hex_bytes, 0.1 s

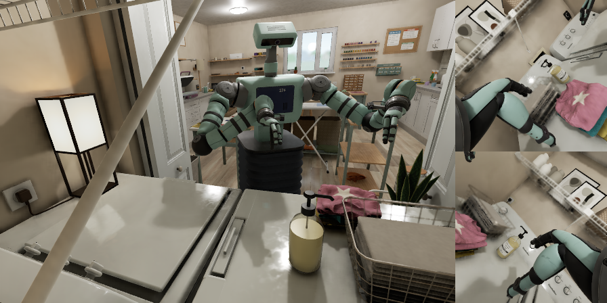R 149 254 719, 2 87 -50, 4 -50 -86, 81, tips 12 -11 103, 18 87 105, 3 90 105. L 476 232 650, -21 93 -30, 53 37 76, 81, tips 13 11 103, 18 -86 105, 3 -90 105. Base. Camera 470, -2 35 94, 100 6 0

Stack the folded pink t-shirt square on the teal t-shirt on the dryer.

done
